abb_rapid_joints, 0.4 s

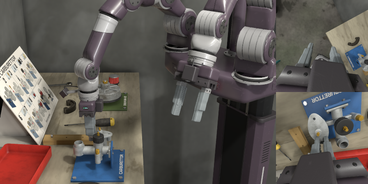R joints -10 44 29 75 0 32 -132, 496 -111 927, -1 0 -100, 62 78 -1, 13. L joints 20 -7 36 104 1 22 0, 442 324 1153, 39 14 -91, 33 -94 0, 49. Torso joints 815. Base. Camera 1028 1010 1583, -50 -77 -39, -84 54 0
T_ROB_R: MoveAbsJ [-10.1,44.3,29.2,75.0,0.1,32.2,-131.5], vmax, fine, tool0;
T_ROB_R: g_MoveTo 12.6;
T_ROB_L: MoveAbsJ [19.6,-6.8,36.1,103.9,0.5,22.1,-0.4], vmax, fine, tool0;
T_ROB_L: g_MoveTo 49.1;
Set_torso [814.7];
Set_base [0.0,0.0,0.0];

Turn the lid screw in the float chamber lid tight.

T_ROB_R: MoveAbsJ [-10.1,44.3,29.5,75.0,0.0,31.7,-166.8], vmax, fine, tool0;
T_ROB_R: g_MoveTo 2.2;
Set_base [0.0,0.1,0.0];
